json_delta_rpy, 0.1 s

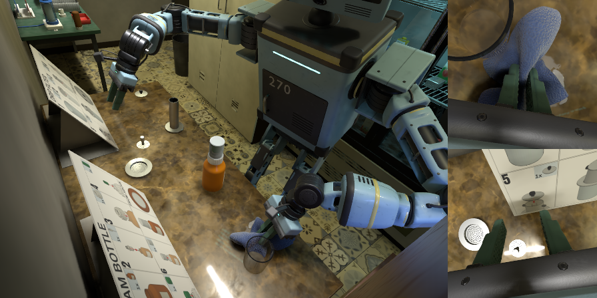R 551 -405 1006, 47 -7 -88, -15 -99 0, 45. L 446 221 847, 38 -19 -91, -44 -90 0, 11. Base. Camera 839 368 1524, -56 -48 -67, -72 69 11

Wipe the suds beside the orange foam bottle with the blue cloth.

{"left": {"position": {"x": -12.3, "y": -4.7, "z": 0.5}, "grip": 0.05}}
